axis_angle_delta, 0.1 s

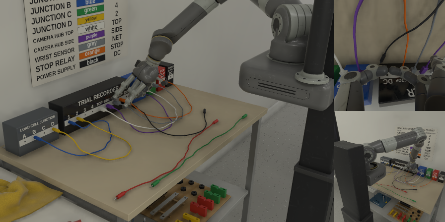R 725 -48 58, 38 15 -91, -6 99 14, 1, tips 0 -15 156, 30 110 168, 0 9 158, -30 110 168. Base. Camera -388 1323 761, 52 -76 -40, -82 -58 3

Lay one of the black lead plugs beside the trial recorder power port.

position: -2.1 0.2 -0.4; rotation: -0.79 -0.53 -0.30 3.4; gripper: 2.5; thumb: 0.0 -1.0 0.2; index: 0.0 1.3 -1.0; middle: 0.0 1.3 0.3; ring: 0.0 1.5 -1.1
base: 0.0 0.0 0.0
